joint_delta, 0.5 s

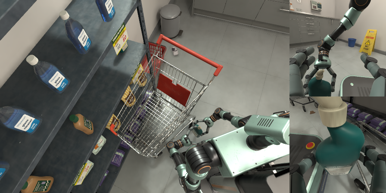R joints 13 -6 29 57 -69 -44, 320 19 385, -16 84 -53, 98 19 0, 83, tips 0 -51 146, 12 49 147, -12 49 147. L joints -22 10 82 102 -87 -30, 253 71 576, 8 -100 -1, -100 -8 0, 102, tips 0 60 145, 12 -59 147, -12 -59 147. Torso joints 518. Camera 41 387 1987, 43 -2 -90, -33 -93 -13

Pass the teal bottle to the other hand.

R521501455511512478486t500526497i500478498m500478498 L504498487499498492501t500500500i500500500m500500500 T553
